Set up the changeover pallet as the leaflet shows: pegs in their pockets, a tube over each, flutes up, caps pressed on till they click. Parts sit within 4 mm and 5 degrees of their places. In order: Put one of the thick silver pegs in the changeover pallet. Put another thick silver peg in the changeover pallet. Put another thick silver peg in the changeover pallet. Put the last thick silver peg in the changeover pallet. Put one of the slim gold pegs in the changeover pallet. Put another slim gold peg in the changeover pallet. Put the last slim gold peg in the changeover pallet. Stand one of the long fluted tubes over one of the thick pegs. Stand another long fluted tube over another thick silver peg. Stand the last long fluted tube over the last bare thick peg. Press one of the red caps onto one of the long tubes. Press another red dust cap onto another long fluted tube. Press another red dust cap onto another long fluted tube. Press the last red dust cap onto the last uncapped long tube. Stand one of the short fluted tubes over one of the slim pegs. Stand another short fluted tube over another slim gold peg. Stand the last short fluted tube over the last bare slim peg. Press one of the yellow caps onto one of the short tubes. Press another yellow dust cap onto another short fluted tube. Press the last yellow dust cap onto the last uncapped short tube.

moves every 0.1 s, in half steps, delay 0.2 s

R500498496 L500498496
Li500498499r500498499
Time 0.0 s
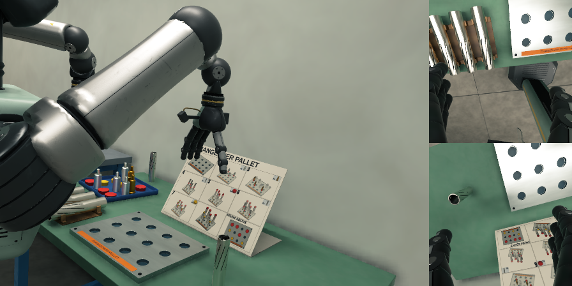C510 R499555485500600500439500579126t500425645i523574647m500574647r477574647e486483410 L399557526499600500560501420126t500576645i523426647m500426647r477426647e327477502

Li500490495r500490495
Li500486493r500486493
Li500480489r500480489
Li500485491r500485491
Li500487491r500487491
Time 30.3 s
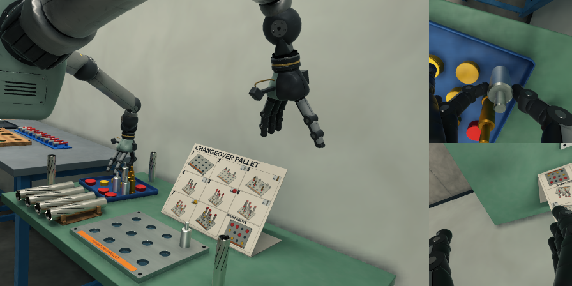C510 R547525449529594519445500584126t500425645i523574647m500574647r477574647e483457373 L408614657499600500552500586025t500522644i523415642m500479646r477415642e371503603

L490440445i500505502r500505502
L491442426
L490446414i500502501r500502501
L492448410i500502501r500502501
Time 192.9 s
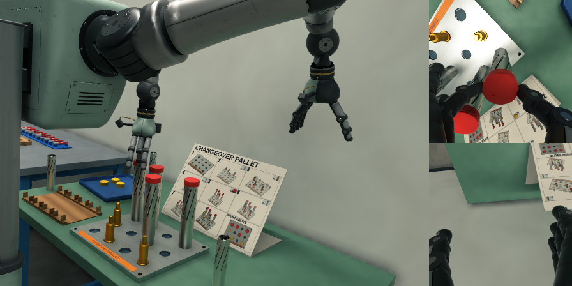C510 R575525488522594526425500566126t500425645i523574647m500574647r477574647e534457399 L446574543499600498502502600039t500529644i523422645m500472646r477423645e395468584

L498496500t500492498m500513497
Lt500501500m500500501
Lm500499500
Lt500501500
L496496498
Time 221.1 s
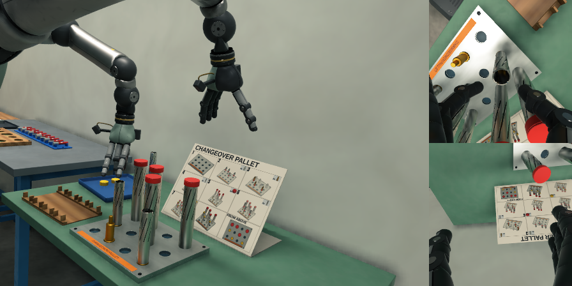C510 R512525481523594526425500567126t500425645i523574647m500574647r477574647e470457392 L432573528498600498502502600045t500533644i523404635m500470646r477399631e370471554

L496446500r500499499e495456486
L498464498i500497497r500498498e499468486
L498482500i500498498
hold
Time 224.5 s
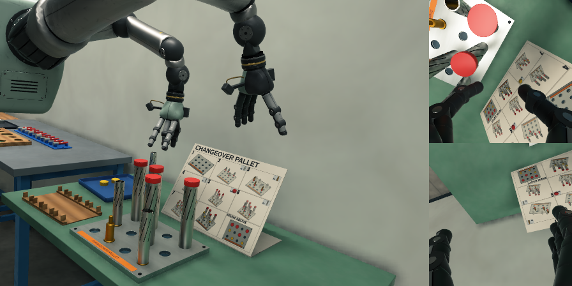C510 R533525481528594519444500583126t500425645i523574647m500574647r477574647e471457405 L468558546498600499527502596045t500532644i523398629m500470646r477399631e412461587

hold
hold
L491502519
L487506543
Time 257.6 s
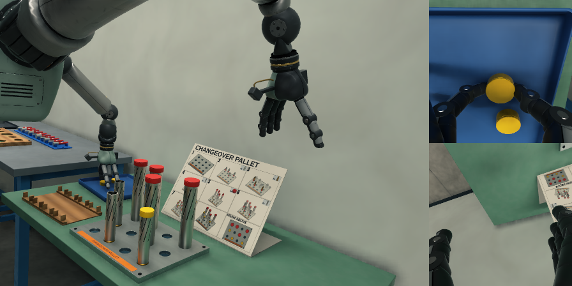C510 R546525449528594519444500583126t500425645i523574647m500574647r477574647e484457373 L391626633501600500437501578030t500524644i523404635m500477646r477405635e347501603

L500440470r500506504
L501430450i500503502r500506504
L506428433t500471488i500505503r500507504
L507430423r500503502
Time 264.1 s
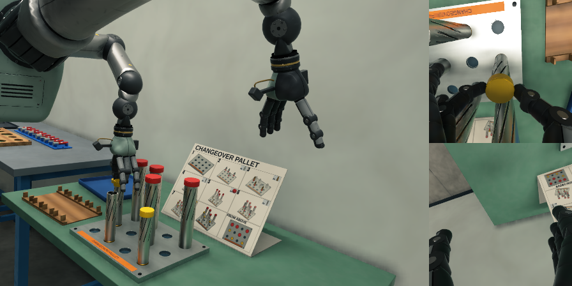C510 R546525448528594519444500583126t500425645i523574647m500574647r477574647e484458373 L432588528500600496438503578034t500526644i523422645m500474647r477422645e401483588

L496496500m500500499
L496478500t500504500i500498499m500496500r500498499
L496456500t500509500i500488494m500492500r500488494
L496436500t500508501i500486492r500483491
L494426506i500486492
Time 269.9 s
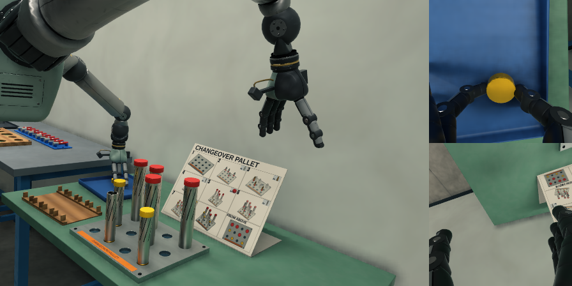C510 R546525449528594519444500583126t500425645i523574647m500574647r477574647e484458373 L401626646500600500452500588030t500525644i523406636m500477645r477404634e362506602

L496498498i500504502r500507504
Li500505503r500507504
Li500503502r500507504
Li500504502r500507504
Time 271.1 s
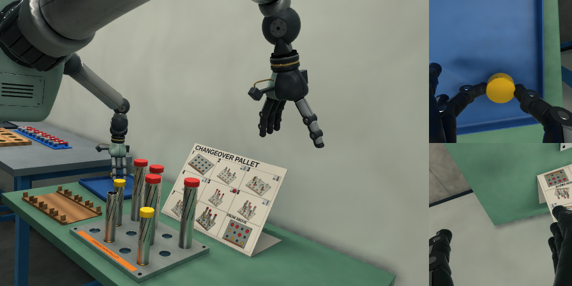C510 R546525449528594519444500583126t500425645i523574647m500574647r477574647e484458373 L401614639500600500452500588030t500525644i523420644m500477645r477422645e350497604

L500442410
L500444410
L500442410
L500442412
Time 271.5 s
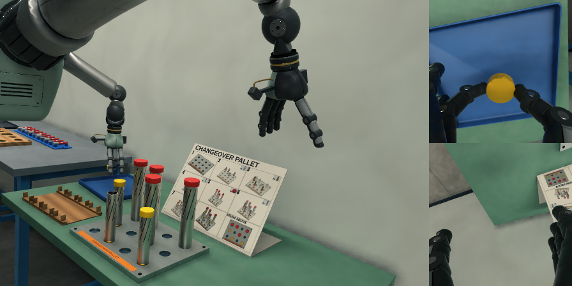C510 R546525448528594519444500583126t500425645i523574647m500574647r477574647e484457373 L401601619500600501452499588030t500525644i523422645m500477645r477423645e339490603

L500442408
L502442408
L502442408498500500500
L506448407e516478503
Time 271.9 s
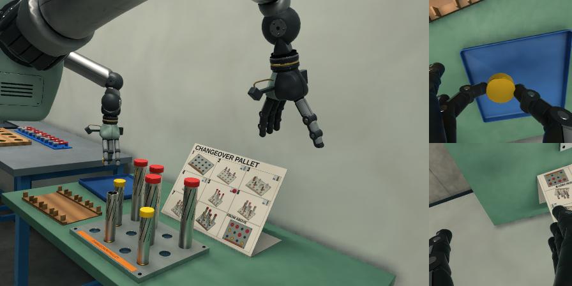C510 R546525449528594519444500583126t500425645i523574647m500574647r477574647e484457373 L401589600500600501452499588030t500525644i523422645m500477645r477423645e334488602

L512454403
L520462401
L525470398498500500500e576466505
L529478398e588460504
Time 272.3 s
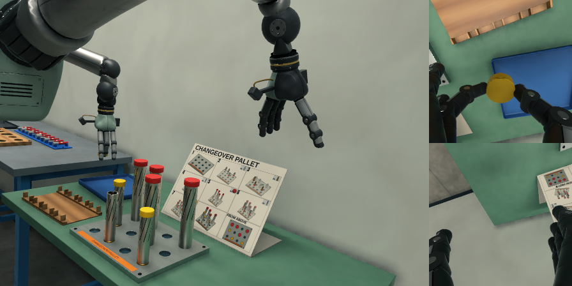C510 R546525448528594519444500583126t500425645i523574647m500574647r477574647e484457373 L402578579500600501452499588030t500525644i523422645m500477645r477423645e341484603

L534484402e606468495
L538492401e621464486
L539498399500500498500e629466476
L540500401e624480468
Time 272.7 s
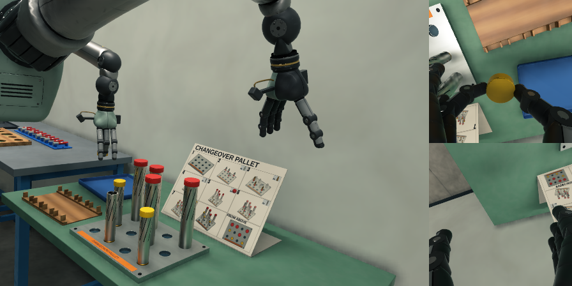C510 R546525448528594519444500583126t500425645i523574647m500574647r477574647e484457373 L409574557499600500452499588030t500525644i523422645m500477645r477423645e364475602

L541498399e625492456
L541498399e619496450
L540500401e612500439
L540500403e602500433
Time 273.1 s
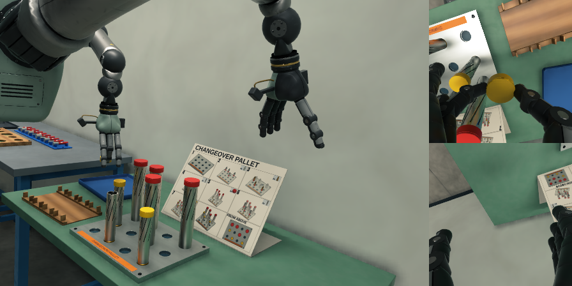C510 R546525448528594519444500583126t500425645i523574647m500574647r477574647e484457373 L419574536500600501452499588030t500525644i523422645m500477645r477423645e392472591

L540498401498500498500e593504428
L538498405e581508429
L534500414e569506427
L527500428e554496432
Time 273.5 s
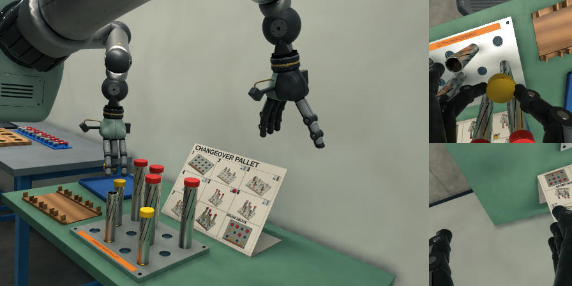C510 R546525448528594519444500583126t500425645i523574647m500574647r477574647e484457373 L428574514500600501452499588030t500525644i523422645m500477645r477423645e414472575

L517498455e531478452
L508498475e514474473
L499498492
hold
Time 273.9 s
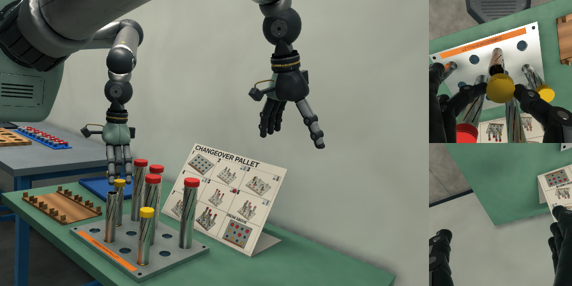C510 R546525448528594519444500583126t500425645i523574647m500574647r477574647e484457373 L434574500500600501452499588030t500525644i523422645m500477645r477423645e422469563

hold
hold
hold
hold
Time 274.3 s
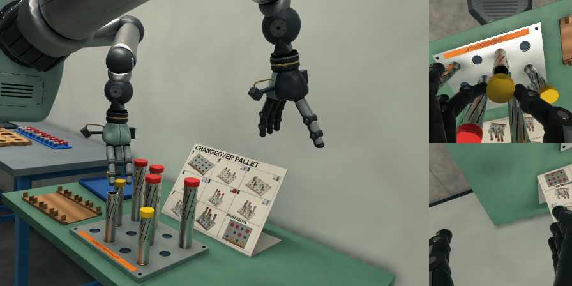C510 R546525448528594519444500583126t500425645i523574647m500574647r477574647e484457373 L434574500500600500452500588030t500525644i523422645m500477645r477423645e422469563

L496500502
hold
hold
hold
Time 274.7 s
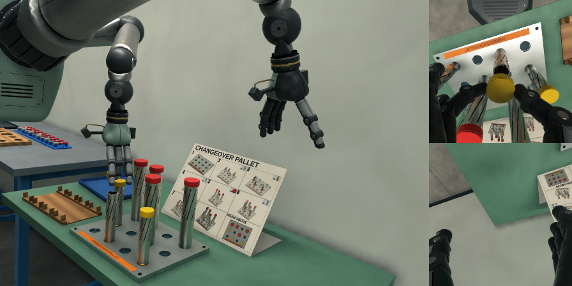C510 R546525448528594519444500583126t500425645i523574647m500574647r477574647e484457373 L434574500500600500452500588030t500525644i523422645m500477645r477423645e422469563

hold
L498516500496500502500
L498532502494500504500
L498540504
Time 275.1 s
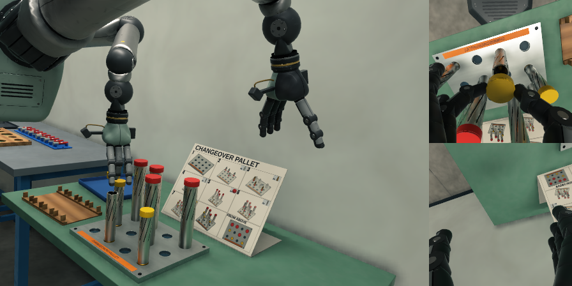C510 R546525448528594519444500583126t500425645i523574647m500574647r477574647e484457373 L434575500499600499452500588030t500525644i523422645m500477645r477423645e422470564

L498540502
L498532500
L496520500
L496514500
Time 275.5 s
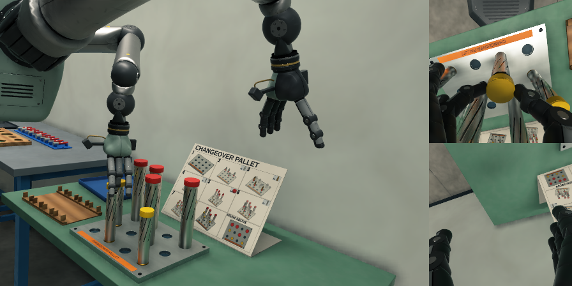C510 R546525448528594519444500583126t500425645i523574647m500574647r477574647e484457373 L434584500498600498452501588030t500525644i523422645m500477645r477423645e423477564

L496514500
L498512500
L498512500
L498512500
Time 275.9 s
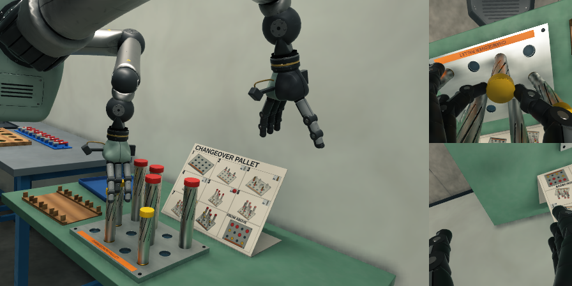C510 R546525448528594519444500583126t500425645i523574647m500574647r477574647e484457373 L434587500498600498452501588030t500525644i523422645m500477645r477423645e424480564

L496512500
hold
hold
L496502500
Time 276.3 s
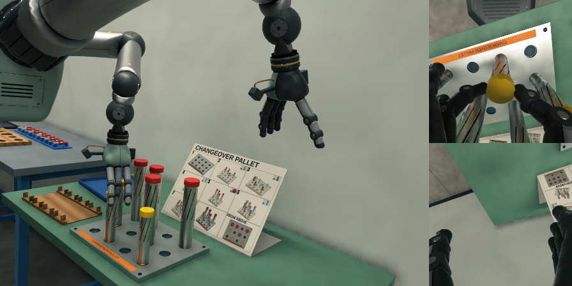C510 R546525448528594519444500583126t500425645i523574647m500574647r477574647e484457373 L434589500498600498452501588030t500525644i523422645m500477645r477423645e424481564

L496498500
hold
hold
hold
Lt500485495m500523492
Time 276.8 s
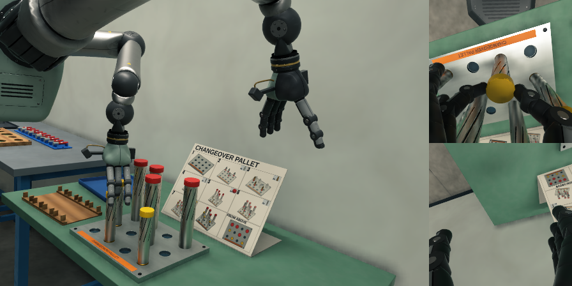C510 R546525448528594519444500583126t500425645i523574647m500574647r477574647e484457373 L434589500498600498452501588030t500525644i523422645m500477645r477423645e424481564

L498498500t500499500m500501500
Lt500501500m500500501
Lm500500499
Lt500501500
L496496502t500501500i500498499m500500499r500498499
L496478504t500505500i500497499m500495500r500497499
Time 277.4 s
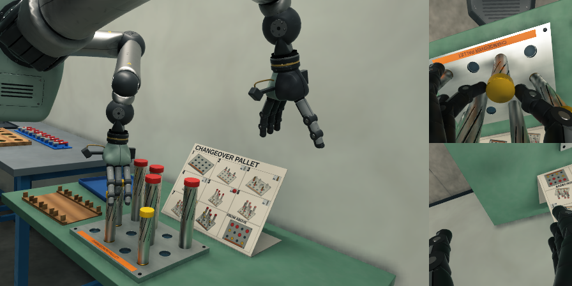C510 R546525448528594519444500583126t500425645i523574647m500574647r477574647e484457373 L434588500498600498452501588035t500527644i523422645m500475646r477423645e424481564

L497458508t500503500i500491495m500497500r500491496e489464511
L496446528500498498500t500506500i500488493m500494500r500488494e474452524
L493444553502498496500t500503501i500487492m500498501r500485491
L493450575504498496500t500506501i500487491m500495501r500487491
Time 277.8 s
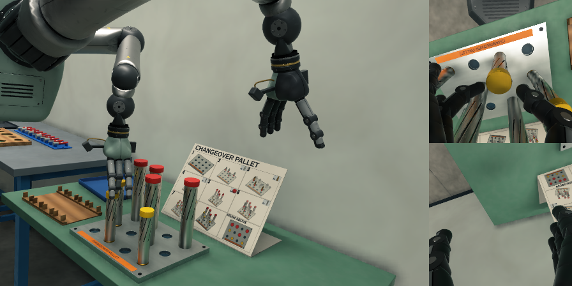C510 R546525448528594519444500583126t500425645i523574647m500574647r477574647e484457373 L434581503499600498452501588042t500531644i523415641m500471646r477415641e421474567

L494454591506498494500t500503501i500489492m500498501r500489492
L492458595506498494500t500505500i500492493m500495500r500492494
L492456597506498494500t500501500i500495496m500499500
L492458593506498494500t500504500i500497497m500496500r500498498e415468552
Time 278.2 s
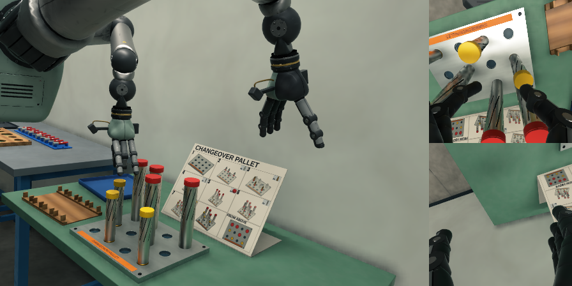C510 R546525448528594519444500583126t500425645i523574647m500574647r477574647e484458373 L433571522503600501450501587051t500535645i523401632m500467647r477399631e406465580

L492458593506498494500t500501500m500499500e413472544
L492458595506498494500t500505500m500495500e410478540
L492456597506498494500t500502500m500499500r500497497
L492458595506498494500t500505500m500496500
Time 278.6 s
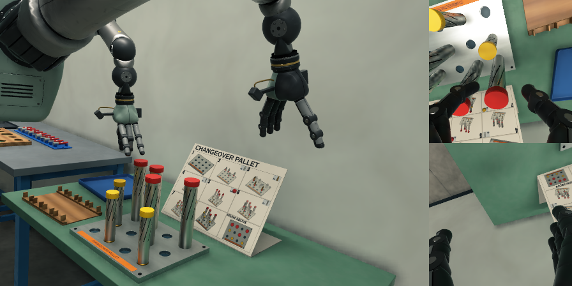C510 R546525448528594519444499583126t500425645i523574647m500574647r477574647e484458373 L432561542509600504449501586056t500538645i523398629m500464647r477400631e385459591

L492458597506498494500t500502500m500499500
L492458595506498494500t500505500m500495500
L492458595506498494500t500501500m500498500
L492458595506498494500t500504500m500495500e426500509
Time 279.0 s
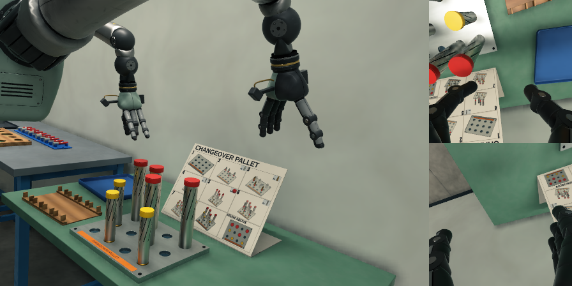C510 R546525448528594519444500583126t500425645i523574647m500574647r477574647e484457373 L432552563514599508448501586063t500541645i523398629m500461647r477400631e365459597

L492456597506496494500t500502500m500498500
L492456595506496494500t500505500m500495500
L492458595508498493500t500502500m500499500
L492458595508498493500t500505500m500496500
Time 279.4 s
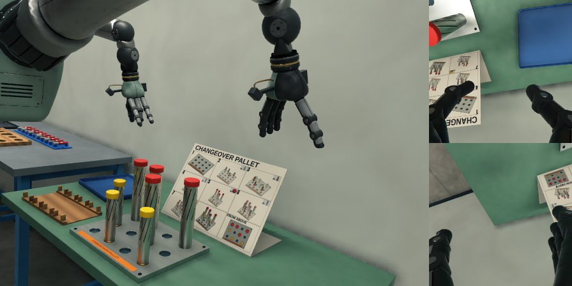C510 R546525448528594519444500583126t500425645i523574647m500574647r477574647e484458373 L431543584519598511447501585070t500544645i523398629m500457647r477400631e350460599

L492456595506498494500t500502500m500498500
L492456595505498492500t500505500m500495500e470504498
L492458593505498492500t500502500m500498500e478498495
L494462585506498494500t500505500m500495500
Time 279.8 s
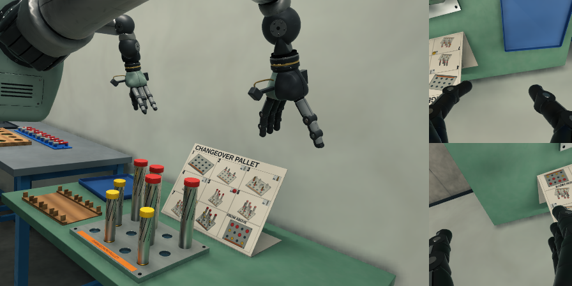C510 R546525448528594519444500583126t500425645i523574647m500574647r477574647e484457373 L430534605524596515446501584077t500548645i523398629m500454647r477400631e341462599

L493466575506498496500t500502500m500499500
L495472552504498496500t500505500m500496500
L496482532m500496500
L497492514502498498500
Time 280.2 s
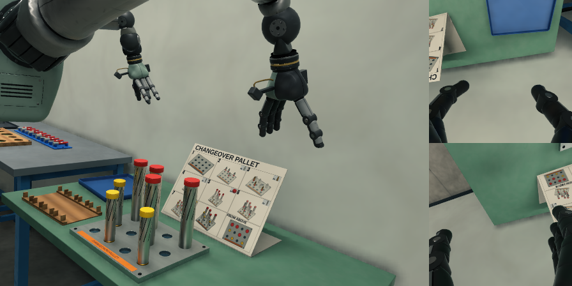C510 R546525449528594519444500583126t500425645i523574647m500574647r477574647e484458373 L429527622528594517445501584083t500551645i523398629m500451647r477399631e338462598

L498496502
L498498498502500500500
hold
hold
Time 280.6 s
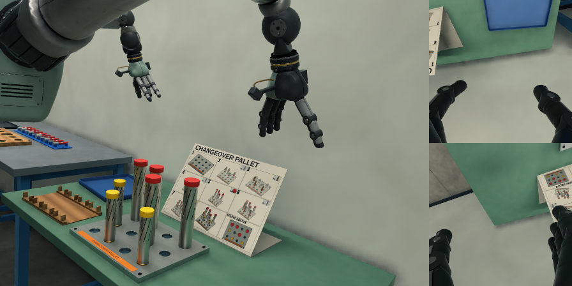C510 R546525449528594519444500583126t500425645i523574647m500574647r477574647e484458373 L429526624529594519444500583089t500554645i523398629m500447647r477399631e337462598

hold
hold
hold
hold
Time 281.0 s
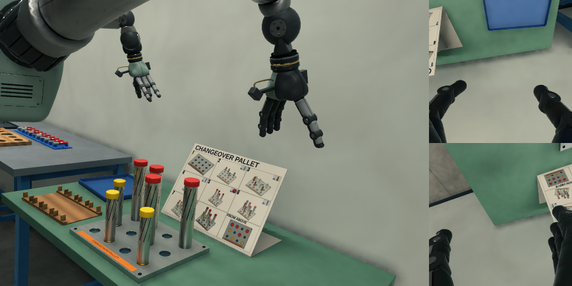C510 R546525449528594519444500583126t500425645i523574647m500574647r477574647e484458373 L429526624528594519444500583090t500554645i523398629m500447647r477399631e337462598

hold
hold
hold
hold
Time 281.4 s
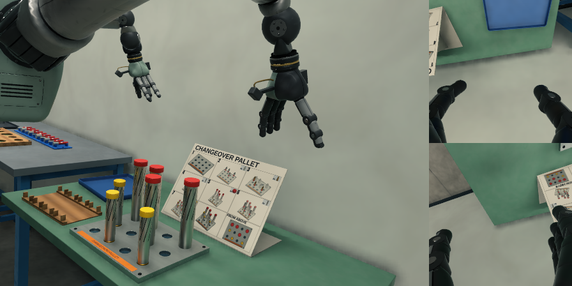C510 R546525448528594519444500583126t500425645i523574647m500574647r477574647e484458373 L429526624528594519444500583090t500554645i523398629m500447647r477399631e337462598

done
